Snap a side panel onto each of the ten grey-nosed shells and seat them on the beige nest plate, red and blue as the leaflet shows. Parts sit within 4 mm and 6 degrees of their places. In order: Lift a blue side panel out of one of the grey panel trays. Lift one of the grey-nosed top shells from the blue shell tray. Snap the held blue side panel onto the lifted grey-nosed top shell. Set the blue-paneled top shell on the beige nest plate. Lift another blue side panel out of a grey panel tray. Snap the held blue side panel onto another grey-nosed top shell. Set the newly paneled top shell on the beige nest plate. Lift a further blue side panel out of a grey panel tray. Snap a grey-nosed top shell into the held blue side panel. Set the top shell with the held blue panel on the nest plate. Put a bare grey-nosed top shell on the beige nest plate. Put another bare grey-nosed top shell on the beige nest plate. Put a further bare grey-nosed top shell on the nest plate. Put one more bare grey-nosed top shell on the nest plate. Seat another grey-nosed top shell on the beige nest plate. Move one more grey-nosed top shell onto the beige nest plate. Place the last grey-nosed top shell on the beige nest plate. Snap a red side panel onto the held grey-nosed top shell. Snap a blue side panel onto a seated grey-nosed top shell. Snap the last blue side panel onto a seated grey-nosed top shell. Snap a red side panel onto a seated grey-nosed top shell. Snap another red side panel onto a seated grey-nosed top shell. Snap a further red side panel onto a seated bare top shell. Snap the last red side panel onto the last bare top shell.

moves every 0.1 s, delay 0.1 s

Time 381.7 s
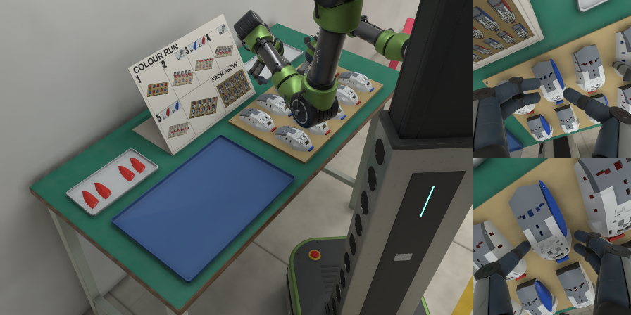C545 R567753612498600504587500549067t500457645i512542647m488542647e635687549 L527739585504600501591496540031t500524629i512476631m488477630e552703504

R522462493500502500500
R537465489500504500500
R558476484500507500500
R574487480499509500500
R585495476499511499500
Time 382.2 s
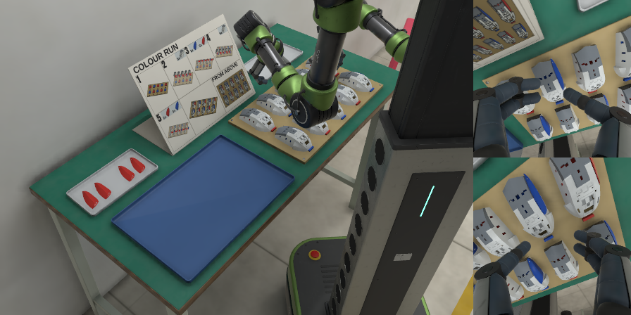C545 R582742608498600504590500543067t500457645i512542647m488542647e645694540 L527739585504600501591496540031t500524629i512476631m488477630e552703504

R590499474499512499500
R592500474499512499500
R593501474499512499500
R593501474500512499500
R592502474500512499500
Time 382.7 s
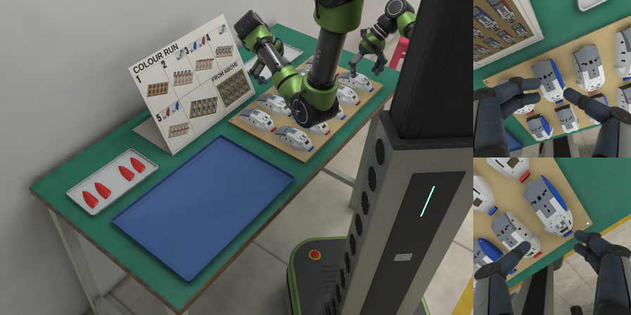C545 R617742600498600504596500529067t500457645i512542647m488542647e661702522 L527739585504600501591496540031t500524629i512476631m488477630e552703505

R586501475500511499500
R578501477499510499500
R561501481499508499500
R544501486
R526501492500503499500
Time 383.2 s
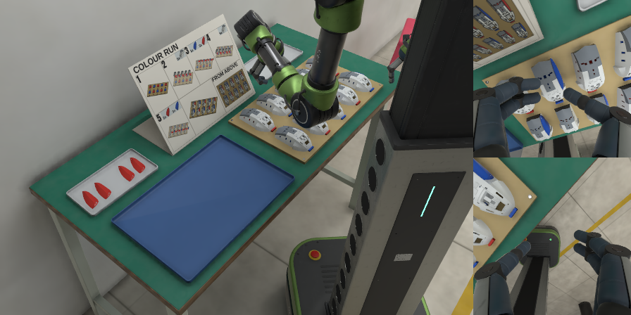C545 R646742592499600503599501517067t500457645i512542647m488542647e666703509 L527739585504600501591496540031t500524629i512476631m488477630e552703505

hold
R506500498
hold
hold
hold
hold
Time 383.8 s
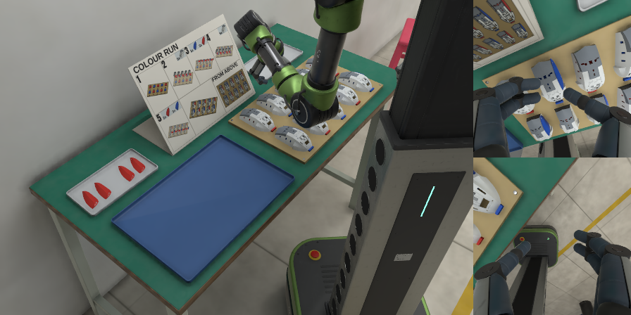C545 R649742591500600504599500515067t500457645i512542647m488542647e666703507 L527739585504600501591496540031t500524629i512476631m488477630e552703505

R500496499e500496501 L500496499e500496501
R500490499e500490501 L500490499e500490501
R500481499e500482501 L500481499e500482501
R500473499e500476502 L500473499e499476501
R500466499e500473502 L500466499e499473502
R500466499e500472502 L501466499e499472502
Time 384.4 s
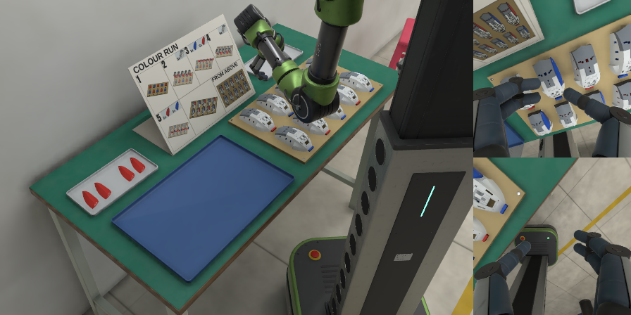C545 R649735591500600504599500515067t500457645i512542647m488542647e666697507 L527732585504600501591496540031t500524629i512476631m488477630e552696505

R500468500e500472502 L501468499e499472501
R500471500e500472502 L501470499e500472501
R501471499e500472501 L500471499e500472501
R501473499e500472501 L500472499e500472501
R501473499e500472500 L500473499e500472501
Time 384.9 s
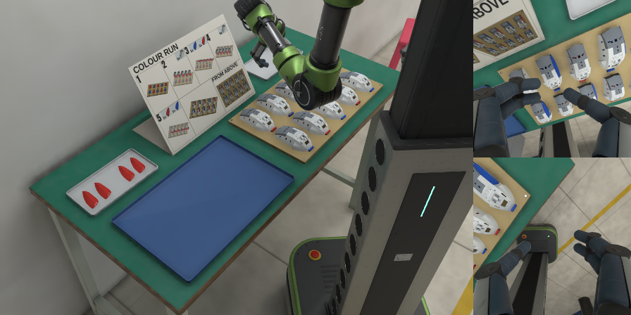C545 R649723592500600504599500515067t500457645i512542647m488542647e666686508 L527720585504600501591496540031t500524629i512476631m488477630e552686505

R500472499e500472501 L500472499e500472501
R500472499e500472501 L500472499e500472501
R500471499e500472501 L500472499e500472501
R500472499e500472501 L500472499e500472501
R500473499e500472500 L501473499e500472500
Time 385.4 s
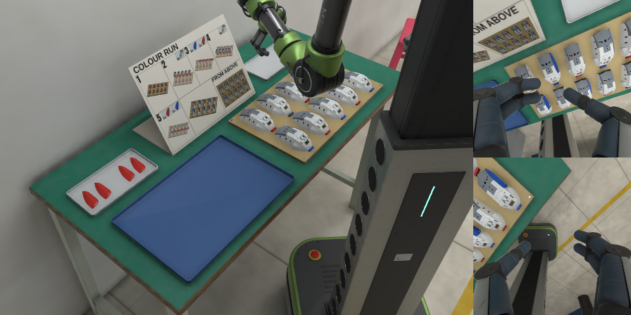C545 R649713592500600504599500515067t500457645i512542647m488542647e666675508 L527709585504600501591496540031t500524629i512476631m488477630e552675505

R500478499e500472499 L501478499e500472499
R501486499e500479499 L501485499e500479499
hold
hold
R500498499
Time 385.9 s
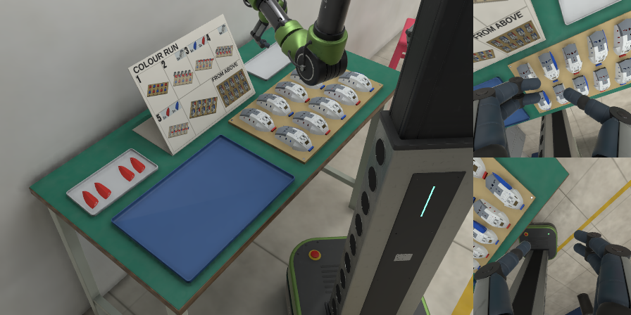C545 R649707592500600504599500515067t500457645i512542647m488542647e666668507 L527704585504600501591496541031t500524629i512476631m488477630e552667505

hold
hold
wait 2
B499504502
B496512508
B491522515
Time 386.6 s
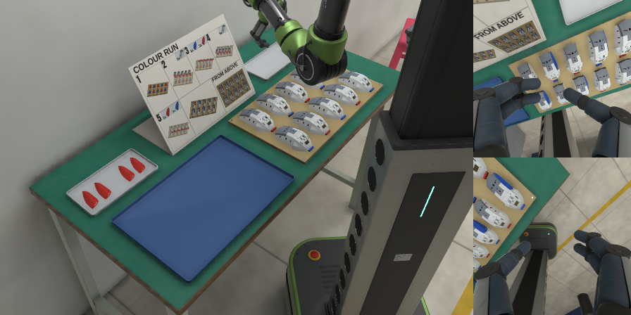C545 R647707592499600503599500516067t500457645i512542647m488542647e664668507 L525704584504600501591496541031t500524629i512476631m488477630e550667503

B487533522
B484543528
B481551533
B478556537
B476559540
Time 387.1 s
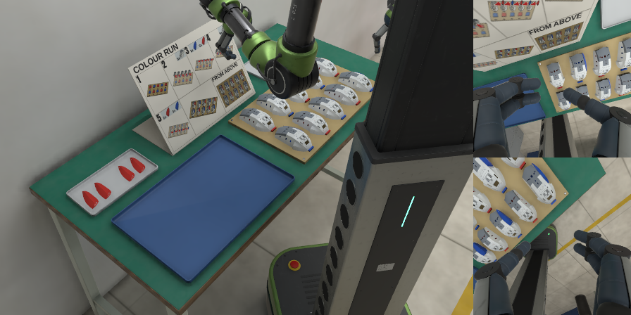C545 R612707583499600504596500527067t500457645i512542647m488542647e639668501 L491704562504600502586496551031t500524629i512476631m488477630e526667485

B476561541
B476561541
B476559540
B478555538
B481550533
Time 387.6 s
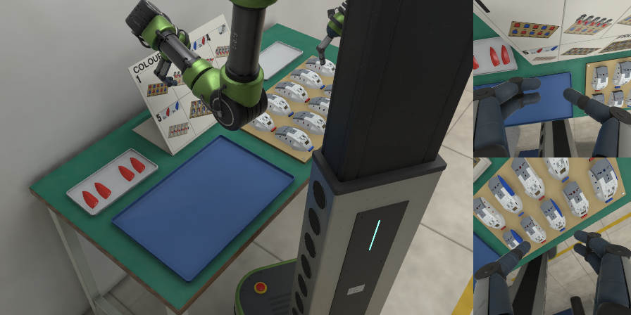C545 R567707566499600503591499540067t500457645i512542647m488542647e606668489 L451704528504600503578495563031t500524629i512476631m488477630e496667457

B484542528
B487533522
B491523515
B496512508
hold
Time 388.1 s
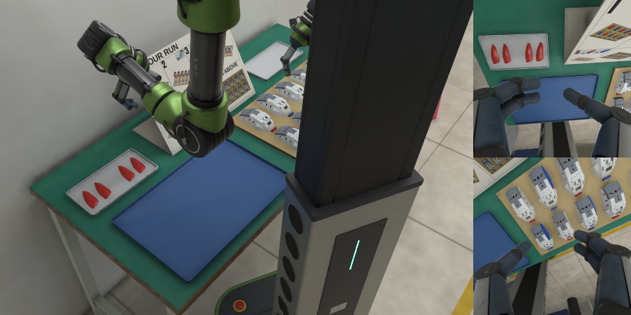C545 R546707555499600504588499547067t500457645i512542647m488542647e590668482 L433704508504600503573495568031t500524629i512476631m488477630e483667441

hold
hold
hold
hold
hold
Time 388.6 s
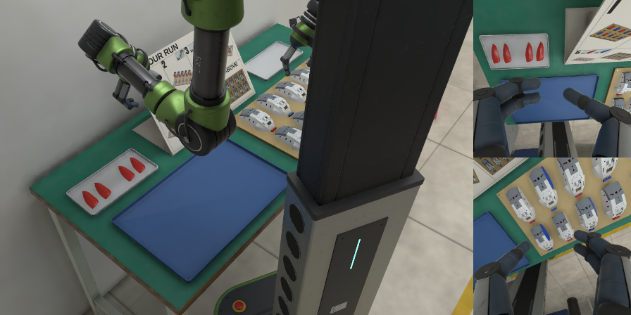C545 R547707556498600503588500547067t500457645i512542647m488542647e590668482 L433704509503600503573496568031t500524629i512476631m488477630e483667441

hold
hold
hold
R500506503 L499505498
R497513506 L496513495
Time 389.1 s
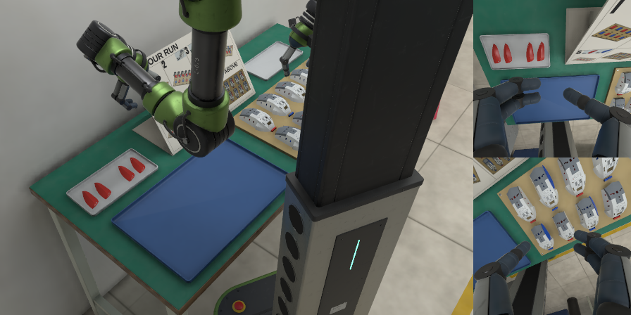C545 R546707556499600503588500547067t500457645i512542647m488542647e590668482 L433704509503600503573496568031t500524629i512476631m488477630e483667441

R492527513 L491528491
R487541521 L487542488
R482555529 L482557485
R480565534 L478567482
R480566535 L476574480
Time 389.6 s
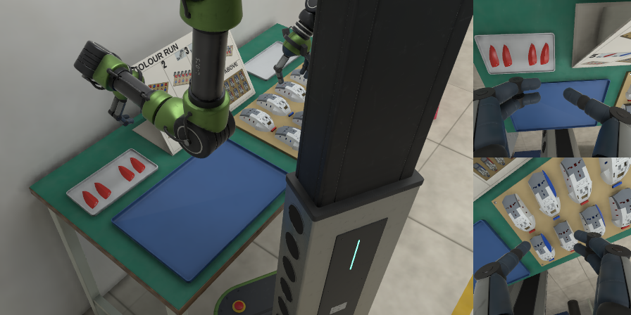C545 R541723564499600503588500547067t500457645i512542647m488542647e587667490 L428721505504600503573495568031t500524629i512476631m488477630e483667441

R482561532 L475575480
R486547524 L477571480
R491533517501500501500 L480562482
R495519509 L485548485
L490534489
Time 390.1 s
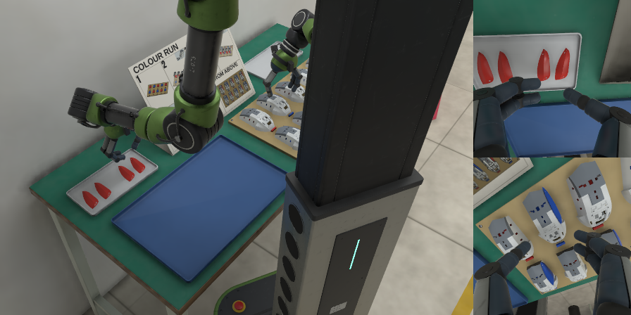C545 R535742574499600503588500547067t500457645i512542647m488542647e582665502 L419747498504600503573495568031t500524629i512476631m488477630e476666444

L495519494
hold
hold
L500500499
hold
hold
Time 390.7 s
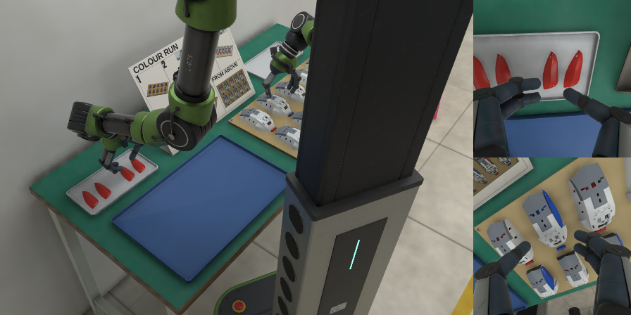C545 R535743574498600503588500547067t500457645i512542647m488542647e582665503 L417752496503600503573496568031t500524629i512476631m488477630e474666445

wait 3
L500499499
hold
hold
R501503499
R501507499500499500500
R501514499
R501520499
R501525498500499500500
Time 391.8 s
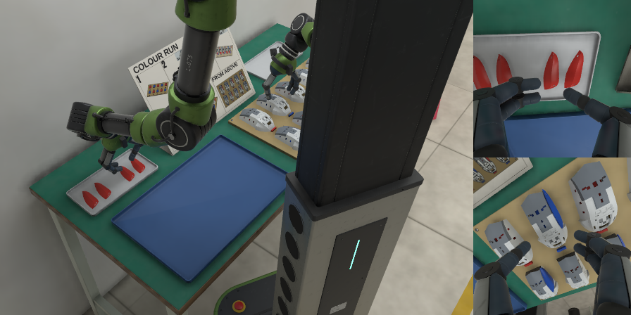C545 R535745574498600503588500548067t500457645i512542647m488542647e581664504 L417752496503600503573496568031t500524629i512476631m488477630e474666445

R501528498500499500500
R501525498
R501521498
R501514499
R501509499
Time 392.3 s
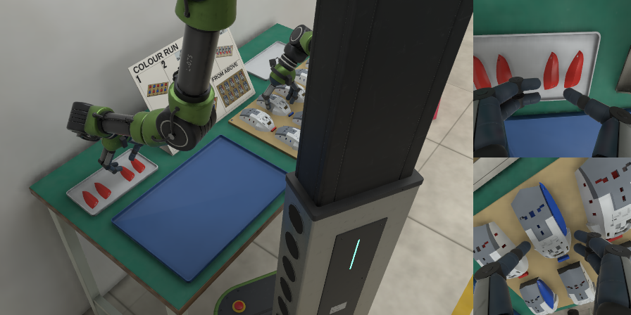C545 R535755574498600503587500548067t500457645i512542647m488542647e580663508 L417752496503600503573496568031t500524629i512476631m488477630e474666445

hold
R501502499
hold
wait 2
Rt500505501i500495500m500495500
hold
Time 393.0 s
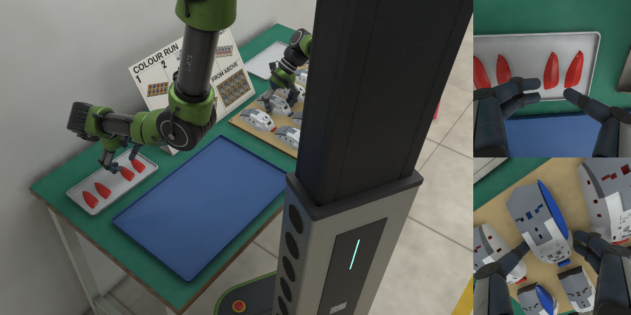C545 R535757574498600503587500548067t500457645i512542647m488542647e580663508 L417752496503600503573496568031t500524629i512476631m488477630e474666445

Rt500505500i500495500m500495500
Rt500501500i500495500m500495500
Rt500512498i500491499m500491499
Rt500525494i500482497m500482497
Rt500534489i500475494m500475494
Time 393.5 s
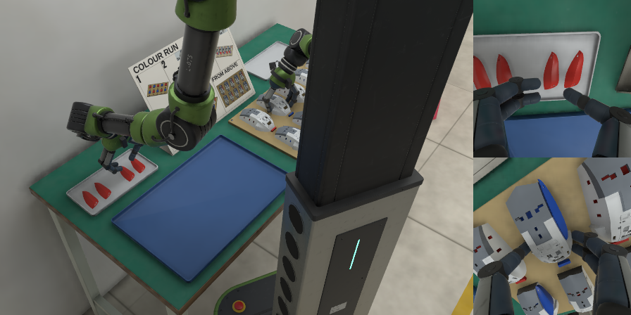C545 R535757574498600503587500548057t500462645i512537647m488537647e580663508 L417752496503600503573496568031t500524629i512476631m488477630e474666445

Rt500529491i500477494m500477494
R501499500t500527493i500477495m500477495
R501498500t500523494i500479495m500479495
Rt500521495i500481496m500481496
Rt500520496i500482497m500483497
R501498499t500519496i500483497
Rm500484497
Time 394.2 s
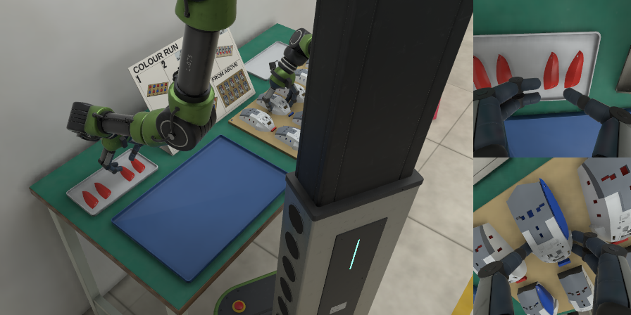C545 R535757574498600503587500549055t500464645i512536647m488536647e580663508 L417752496503600503573496568031t500524629i512476631m488477630e474666445

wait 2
R501499499
R502499498501499500500
R503499497t500518496i500484497
R503500497
R503500497501499499500
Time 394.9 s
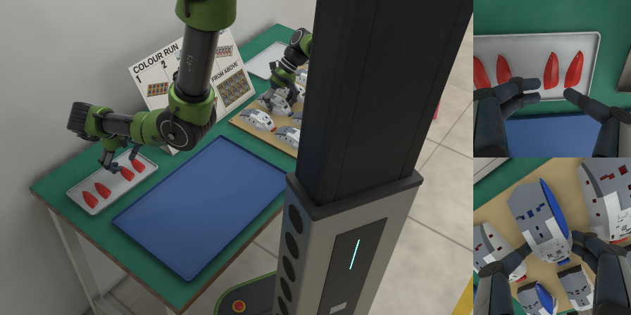C545 R536756573498600504587500549055t500464645i512536647m488536647e580663507 L417752496503600503573496568031t500524629i512476631m488477630e474666445

R502501498
hold
hold
hold
hold
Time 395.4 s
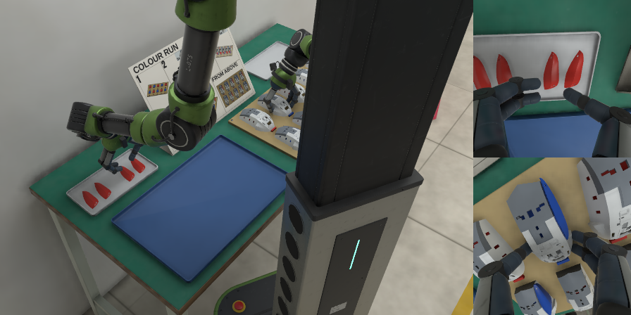C545 R536757573499600504587499550055t500464645i512536647m488536647e580663506 L417752496503600503573496568031t500524629i512476631m488477630e474666445

Rt500509499i500492499m500492499 L501502499500500501500t500499500i500501500m500501500
Rt500501500i500499500m500499500 L501506499t500498499i500502499
Rt500499500i500502500m500502500 L501512499t500499500i500501500
R501498500t500498500i500503500m500503500 L501517499t500498499i500502499m500501500
R501493499t500497500i500504500m500504500 L500521498t500499500i500501500
R500486499t500496500i500504500m500504500 L501523498500499500500t500498500i500502500m500501500
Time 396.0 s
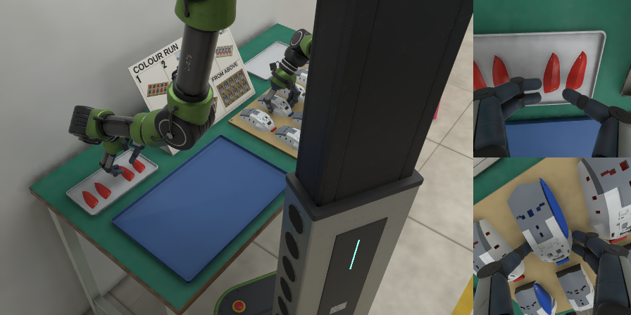C545 R536756573499600504587499550061t500461645i512539647m488539647e580663506 L417757496503600503573496568027t500522629i512478630m488478630e472666446

R499475497 L501521498t500500501i500500501
R495466493i500501500 L501516499
R487464482 L501510499
R478467471499501501500 L501506499
R469479459t500499501
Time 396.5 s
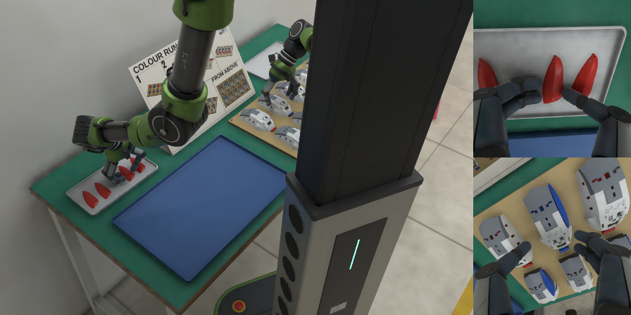C545 R533745569499600504587499550067t500458645i512542647m488542647e582665499 L417763496503600503572496569026t500522630i512478631m488479630e469665447

R463489453499502501500
R466497458
R474499467
R485500480 Lt500501500
hold
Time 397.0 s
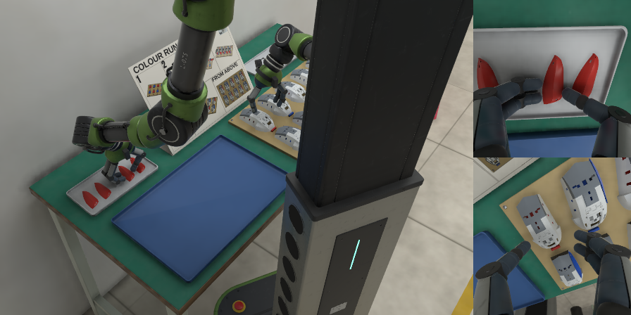C545 R521742554499600504588499548068t500457646i512542647m488542647e584667490 L417763496503600503572496569027t500522629i512479630m488479630e469665447

hold
Li500499500
R500500499
hold
Lm500499501
hold
Lt500501501i500499501
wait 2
R500503500 Lt500496501i500504501m500504501
R500507499500501500500
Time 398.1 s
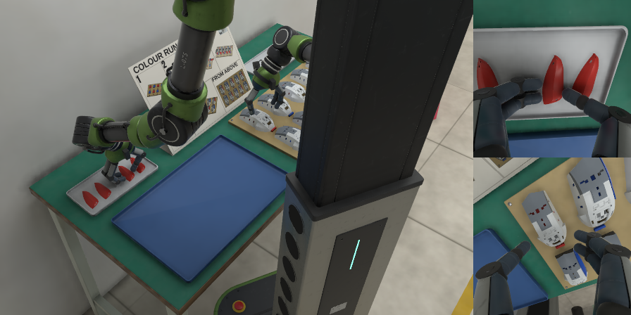C545 R521743553498600503588500548068t500457646i512542647m488542647e584667490 L417763496503600503572496569026t500522629i512479630m488479630e469665447

R500514499 Lt500495500i500505500m500505500
R500520499499501500500 Lt500495500i500505500m500505500
R500526499 Lt500500501i500502500m500502500
R500528499 L501501499t500498499m500502499
R500525499 L501498499i500501499
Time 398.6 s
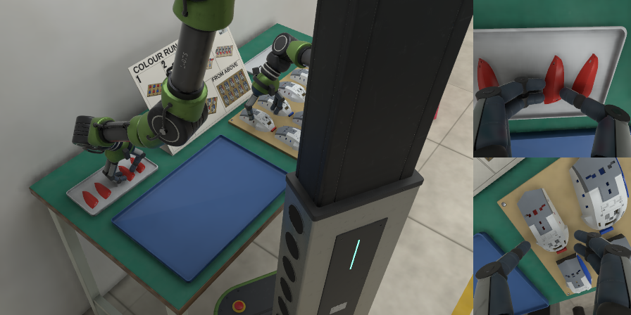C545 R520751553499600502588500547068t500457646i512542647m488542647e582667492 L417763496503600503572496569019t500519630i512482631m488483631e469665447

R500521499 L501493499500499500500
R501514499 L502488498500495500500
R501509499 L504485497500489500500
L507487494500481501500
R501502499 L509492493500473501500
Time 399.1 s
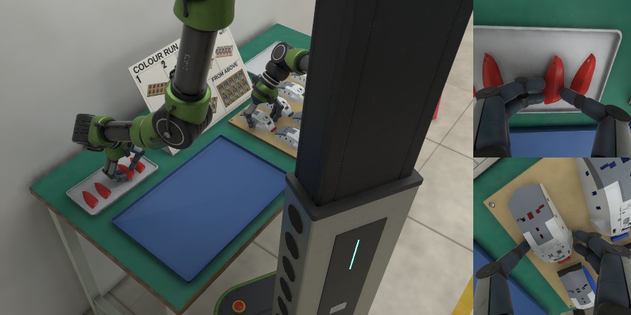C545 R520757553499600502588500547068t500457646i512542647m488542647e581666494 L418760495502600503566496575020t500519630i512482631m488483631e474666445

L511496492500468500500
L512498492500465500500
L512499491500463500500
L512500491501463500500
L512500491501463501500
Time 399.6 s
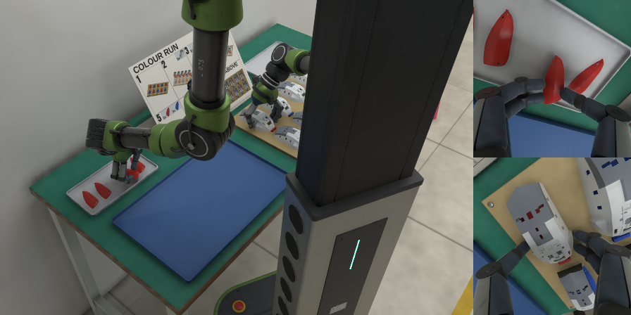C545 R520757553498600503588500547068t500457646i512542647m488542647e581666494 L422759492501600503525497597020t500519629i512482631m488483631e487668438

L512500491500463501500
L512500491500462501500
L512500491500463501500
L512500492501464501500
L511501492501466501500
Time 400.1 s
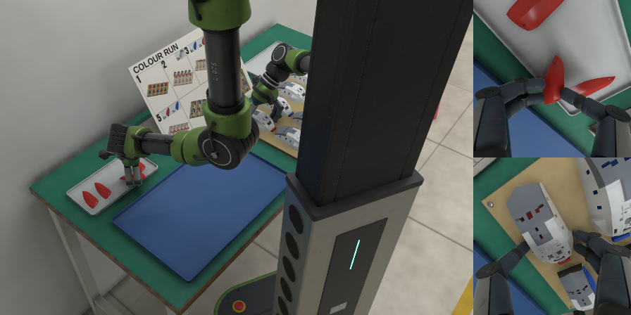C545 R520757553498600503588500547068t500457646i512542647m488542647e581666494 L426759489499600503475497597019t500519629i512482631m488483631e499667431

L509503494501472501500
L506505495500479501500
L504507497500487500500
L502508498
L501507499
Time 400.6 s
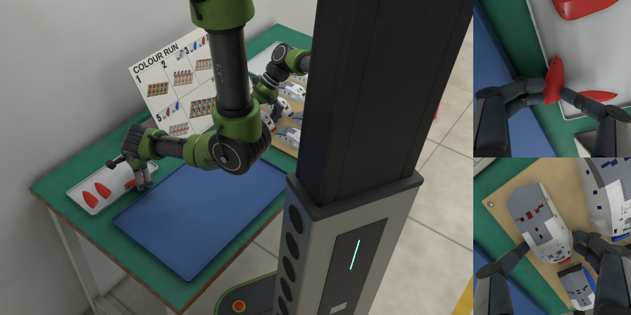C545 R520757553498600503588500547068t500457646i512542647m488542647e581666494 L428761487498600503450497586019t500519629i512482631m488483631e502666428

hold
L501500499i500502500
L501495499
L501485499
L501475499
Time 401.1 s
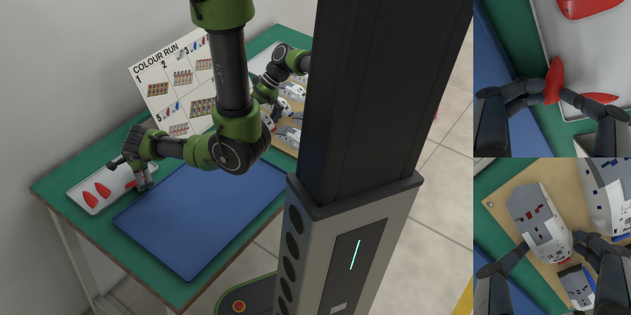C545 R520757553498600502588500547068t500457646i512542647m488542647e581666495 L428761487498600503449497586018t500518629i512483631m488483630e502666428

L501468499
L501466499
L501471499
L500478499
L500487499
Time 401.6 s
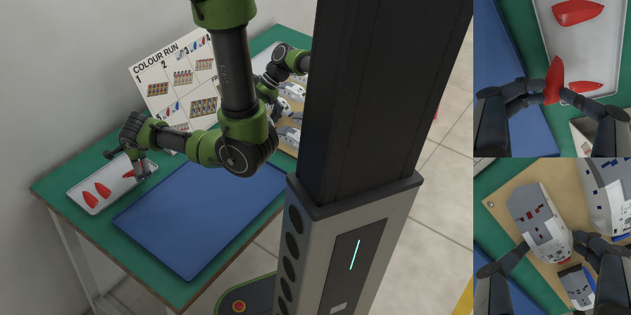C545 R520757553498600503588500547068t500457646i512542647m488542647e581666494 L429749487498600503449497586018t500518629i512483631m488483630e506665425

hold
L500497500
hold
hold
Rt500504500i500496500m500496500 L504495505499502500500
Ri500495500m500495500 L508490513498504500500
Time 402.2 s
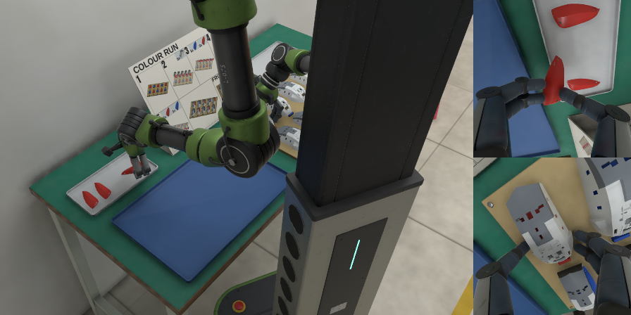C545 R520757553498600503588500547067t500458646i512541647m488542647e581666494 L429748488498600502449497586018t500518629i512483631m488483630e507665425

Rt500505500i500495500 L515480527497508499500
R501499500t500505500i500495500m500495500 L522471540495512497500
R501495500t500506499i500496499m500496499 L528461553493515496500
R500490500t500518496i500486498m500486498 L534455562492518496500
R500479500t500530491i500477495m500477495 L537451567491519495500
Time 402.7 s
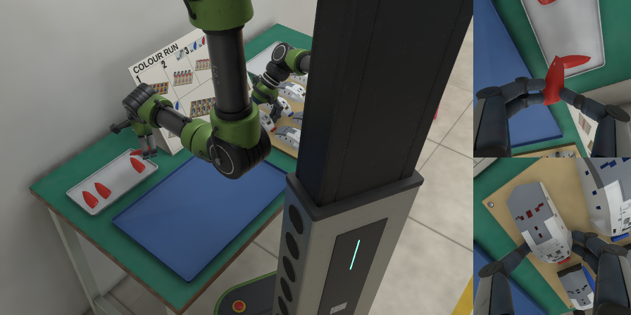C545 R520756553498600502588500547057t500463645i512537647m488537647e581666494 L436737503501600495464505593018t500518629i512483631m488483630e499666426

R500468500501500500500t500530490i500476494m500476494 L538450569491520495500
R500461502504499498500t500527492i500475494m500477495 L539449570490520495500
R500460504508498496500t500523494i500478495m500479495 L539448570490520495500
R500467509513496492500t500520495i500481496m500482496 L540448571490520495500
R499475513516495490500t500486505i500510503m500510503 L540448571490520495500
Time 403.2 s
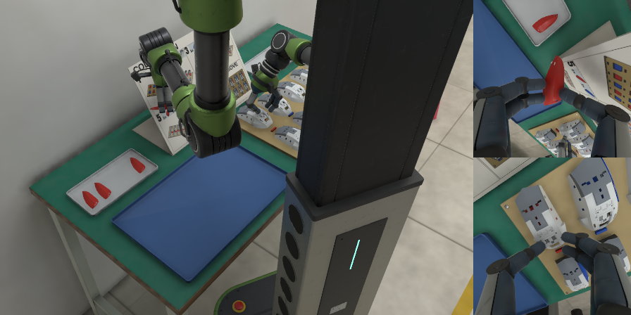C545 R520743555502600509587494549015t500486639i512518642m488518642e584667490 L450718530503598482490519598018t500518629i512483631m488483630e486667445

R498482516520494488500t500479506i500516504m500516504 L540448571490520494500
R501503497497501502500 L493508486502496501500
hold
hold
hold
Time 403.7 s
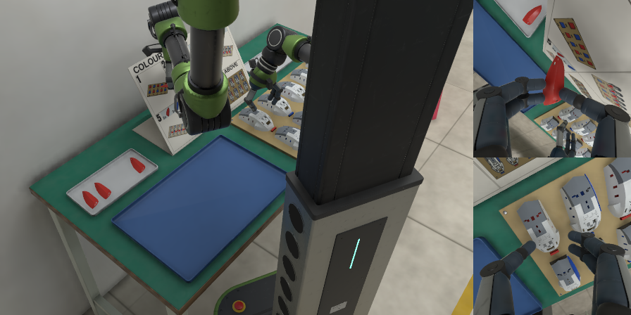C545 R520742556504599513586491549051t500465645i512533646m488533646e584667489 L452715535504598479494521598018t500518629i512483631m488483630e484667449

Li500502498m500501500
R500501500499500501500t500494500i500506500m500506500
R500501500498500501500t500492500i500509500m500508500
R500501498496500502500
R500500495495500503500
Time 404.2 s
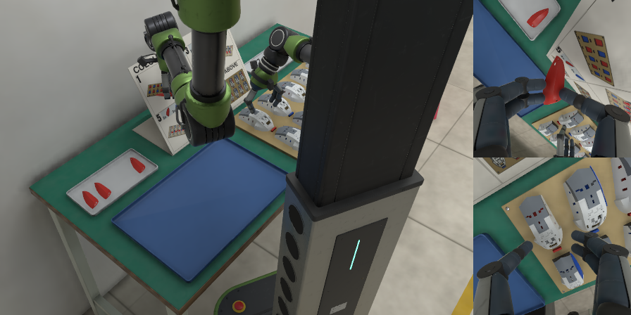C545 R520742555502600510587493549064t500458645i512540646m488540646e584667490 L451716533504598480492520598018t500518629i512483630m488483630e485667447

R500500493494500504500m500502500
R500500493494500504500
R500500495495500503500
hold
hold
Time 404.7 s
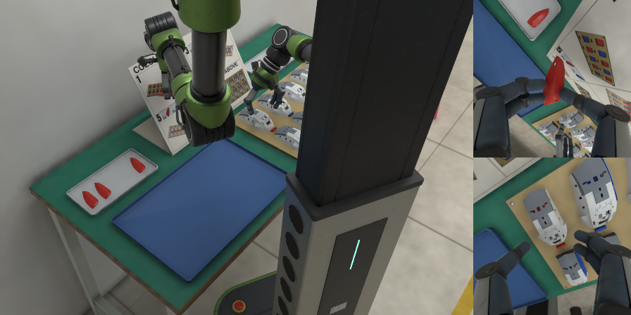C545 R520743553498600503587500550067t500457645i512542646m488541646e584667491 L452716532504598480492520598018t500518629i512483630m488483630e485667447

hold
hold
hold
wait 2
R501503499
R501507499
